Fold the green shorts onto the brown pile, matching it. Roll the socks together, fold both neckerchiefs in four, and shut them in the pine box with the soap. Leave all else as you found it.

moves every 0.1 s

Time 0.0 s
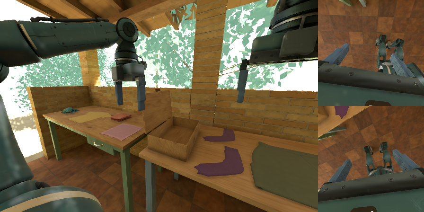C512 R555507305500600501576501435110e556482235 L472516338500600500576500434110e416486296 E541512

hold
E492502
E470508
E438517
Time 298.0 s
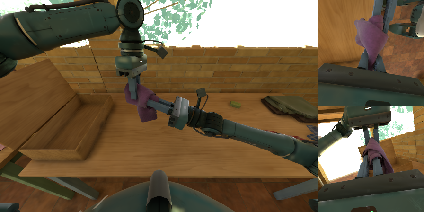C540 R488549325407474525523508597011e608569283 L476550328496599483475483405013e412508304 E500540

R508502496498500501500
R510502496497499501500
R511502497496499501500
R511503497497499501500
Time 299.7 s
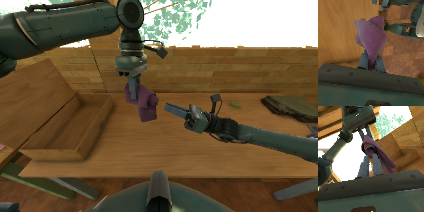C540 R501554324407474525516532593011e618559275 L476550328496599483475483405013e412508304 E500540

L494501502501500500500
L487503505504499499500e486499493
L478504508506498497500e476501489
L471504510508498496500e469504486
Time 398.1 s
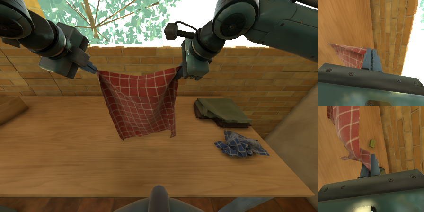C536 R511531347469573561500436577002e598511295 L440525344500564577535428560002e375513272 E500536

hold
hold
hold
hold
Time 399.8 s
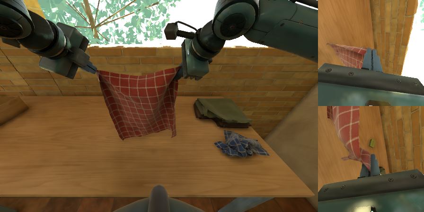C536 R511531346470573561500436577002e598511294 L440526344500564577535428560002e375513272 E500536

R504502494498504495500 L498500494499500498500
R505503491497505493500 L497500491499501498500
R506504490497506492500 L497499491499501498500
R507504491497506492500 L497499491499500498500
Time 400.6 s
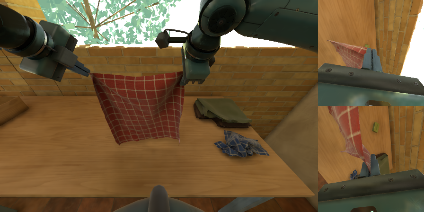C536 R516534340495581558500442581002e592504295 L438525338505567574532428562002e371516267 E500536

L500500498
hold
hold
hold
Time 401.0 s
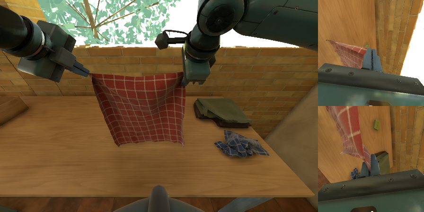C536 R516534339496582557500443582002e591504295 L438525337505567574531428562002e371516267 E500536

hold
hold
hold
hold
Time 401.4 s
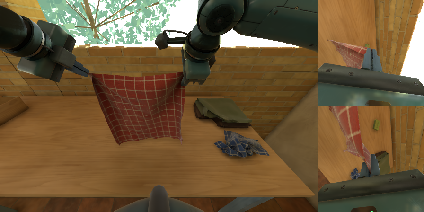C536 R516534339496582557500443582002e591504295 L438525337505567574531428562002e371516267 E500536

hold
hold
hold
hold
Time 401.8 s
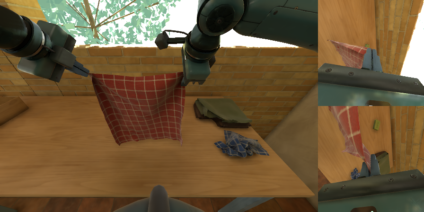C536 R516534339496582557500443582002e591504295 L438525337505567574531428562002e371516267 E500536

hold
hold
hold
hold
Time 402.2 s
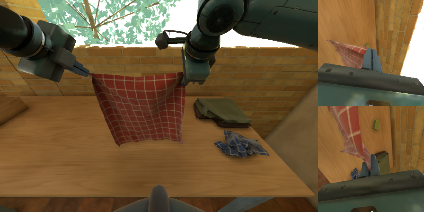C536 R516534339496582557500443582002e591504295 L438525337505567574531428562002e371516267 E500536

hold
hold
hold
hold
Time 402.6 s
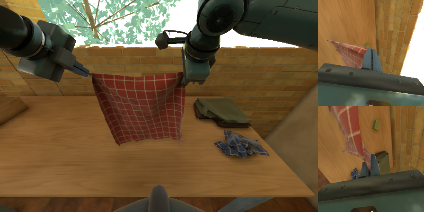C536 R516534339496582557500443582002e591504295 L438525337505567574531428562002e371516267 E500536

hold
hold
hold
hold
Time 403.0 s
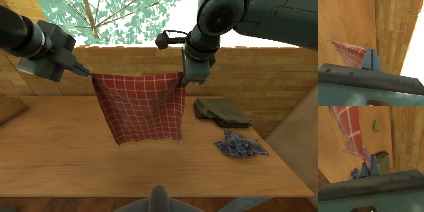C536 R516534339496582557500443582002e591504295 L438525337505567574531428562002e371516267 E500536

hold
hold
hold
hold
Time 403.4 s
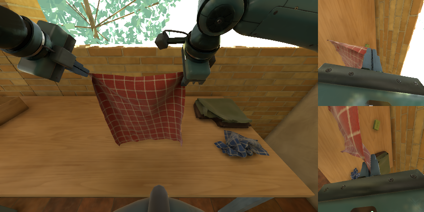C536 R516534339496582557500443582002e591504295 L438525337505567574531428562002e371516267 E500536

hold
hold
R500502496 L499500497498499499500
R500504492499500499500 L499501493497499499500
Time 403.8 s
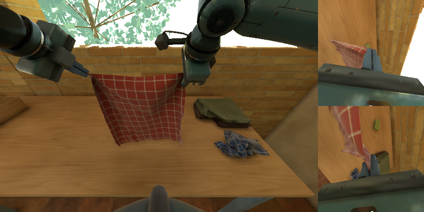C536 R516534338496582557500443582002e592504295 L437526336505568573530429564002e371516267 E500536

R501507487497501499500e501497498 L498502488495499498500e498497494
R501510483497501499500e502497498 L498503484494499498500
R501512480496500500500e503500498 L498505481492498497500
R500514477495500500500 L499508478491498497500
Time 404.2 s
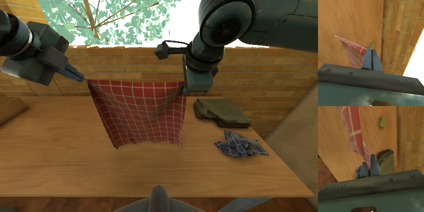C536 R517539330497585553500447585002e592504294 L437528329506575566526435571002e370516264 E500536

R500514476495500499500 L499509477491499498500
R500514475496500499500 L499510476492499499500
R500515479497500500500 L500513480494499499500
R500516487497500500500 L500515487495500499500
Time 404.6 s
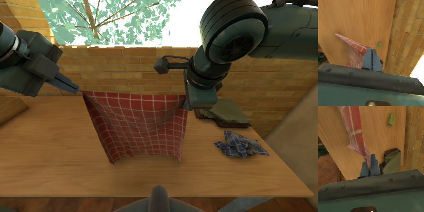C536 R517546321498587548500452587002e593504295 L436533320507581559524442577002e369517262 E500536

R500516502 L500516502497500500500
R500515516 L500516517
R501515524 L500516524
R501515525 L500515525
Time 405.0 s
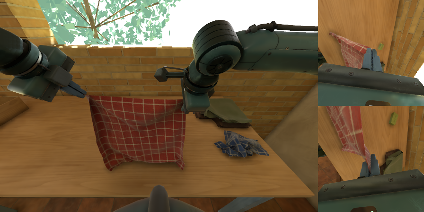C536 R517552328498588547500453588002e593508297 L436539327507582557524443579002e369519263 E500536

R500515523499500500500 L500515523500500500500
R500516521e498508505 L500516521
R500517520e498507504 L500517520499500500500
R500517520 L500517520
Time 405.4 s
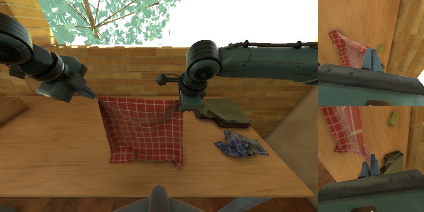C536 R517559337499589546500454589002e592512299 L437546336507583556525444579002e370521268 E500536

R500517520 L500517520e504501508
R500517520 L500518520499500500500
R501518519 L500517519
R501518519 L500518519
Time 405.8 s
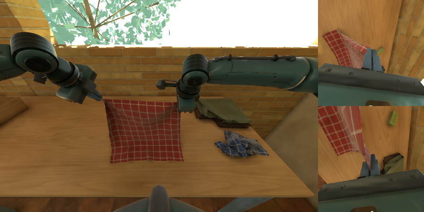C536 R517567346499589546500454589002e591517301 L437554344507583555524445580002e372522271 E500536

R500518519499500500500 L500518520500500500500
R500518519 L500518519
R500517520 L500518519499500500500
R500517519 L500517519
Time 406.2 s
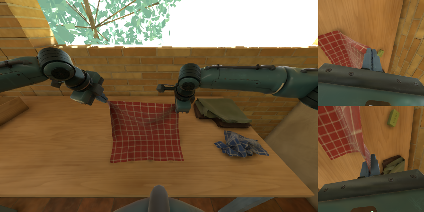C536 R517574354499589545500455589002e589522304 L437562353507584554525446581002e374524276 E500536

R501518519500500500500 L500517519499500500500
R501518519 L500518519499500500500
R500517519499500500500 L500518520499500500500e508502512
R500517519 L500518519499500500500e508501511
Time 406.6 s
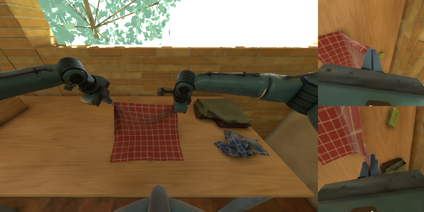C536 R517582362499590544500456590002e587527306 L437569361507585553525447581002e377526281 E500536

R500518519 L500518519499500500500
R500518519500500500500e491507505 L500518519499499500500
R500518519 L499518519499499500500
R500517519499500500500 L500518518499500500500
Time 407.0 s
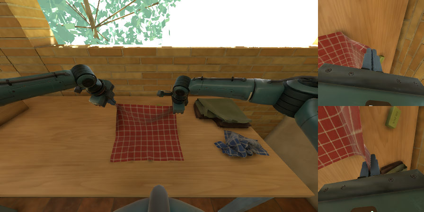C536 R517590371499590543500457590002e583530309 L437577369507586551524449583002e381528286 E500536

R501517517 L500516517
R500514515 L500514515499500500500
R501510511 L500511511
R500507507 L500507507
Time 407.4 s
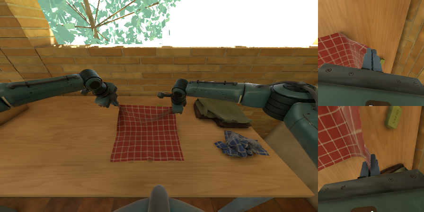C536 R517596376499590543500457591002e579534310 L437583375507586550524450583002e384530290 E500536

R500504503 L500503503
R500501501
hold
hold
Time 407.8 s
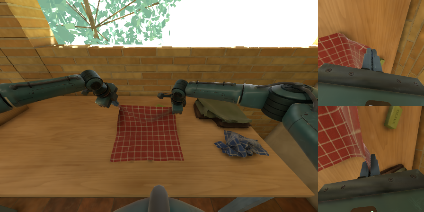C536 R517596377499590543500457590002e579535310 L437583376507586550524450583002e384531291 E500536

E501504
L500500500 E505521
E509544
E512557
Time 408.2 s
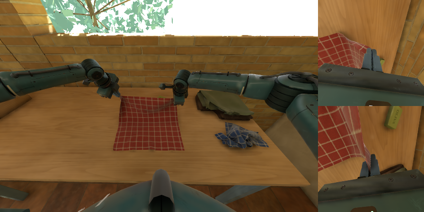C542 R520594378500590543502457590002e580533310 L440581378508586550526450582002e386529295 E501542

E510549
hold
hold
hold
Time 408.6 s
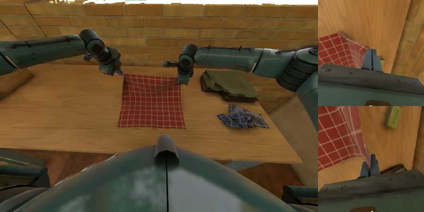C550 R524592379501590543505457590002e583531310 L444579382510586550528450582002e387527300 E503550

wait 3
L500500499
R500500497 L500500496
R500500493 L500500493499499500500
R500499488501500500500 L500500488
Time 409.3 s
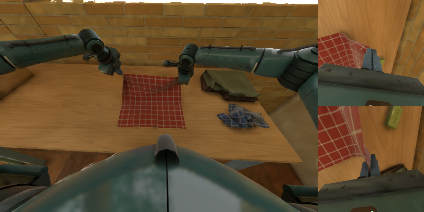C550 R524592378501590543505457590002e583531309 L444579380509586549528450582002e387527299 E503550

R499499485 L500500483498498500500
R499499482502500500500 L500500479498497499500
R500499481502500500500 L500499478498497499500
R500500481502500500500 L500500477498497499500e492496491
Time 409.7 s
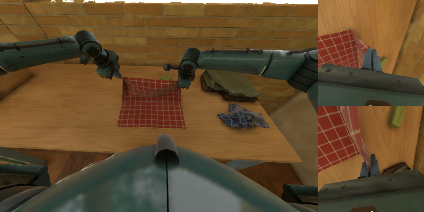C550 R524592370501589545505455589002e588530307 L444579372508587548524452584002e383527296 E503550

R500500481502500500500 L501500478
R500501482502500500500e507496496 L501502478498498500500
R501503484502500500500 L501504479
R501505485502500500500 L501507480498499500500
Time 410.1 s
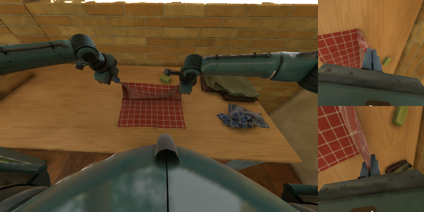C550 R524592363501587548505452587002e591529305 L444580363507588546522453586002e380526292 E503550

R501508485502500500500 L501510480498500500500
R501511485502500500500 L501513480498500500500
R501512486502500500500 L501516480498500500500
R502512486502500500500 L501517481498500500500
